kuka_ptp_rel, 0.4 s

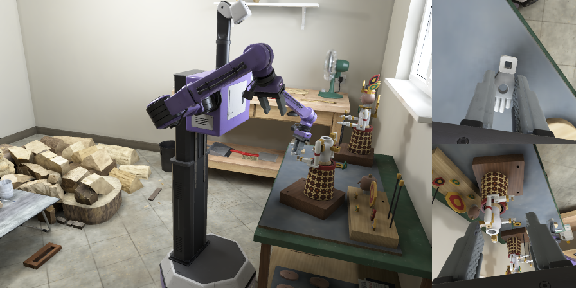R joints 110 86 105 113 86 118 97, 403 -308 468, 17 49 -86, -98 17 -9, 50. L joints 119 98 32 110 -66 -82 86, 326 428 59, -14 -21 -97, -78 63 -2, 23. Torso joints 769. Base. Camera 740 -1403 750, -42 84 -34, 89 46 3

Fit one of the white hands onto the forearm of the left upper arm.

R: PTP_REL {A1 -0.01, A2 -0.16, A3 -0.01, A4 -0.04, A5 -0.03, A6 -0.04, A7 0.13}
L: PTP_REL {A1 2.29, A2 -0.52, A3 4.38, A4 14.73, A5 -0.80, A6 -4.67, A7 -11.37}
L: GRIP(0.2)
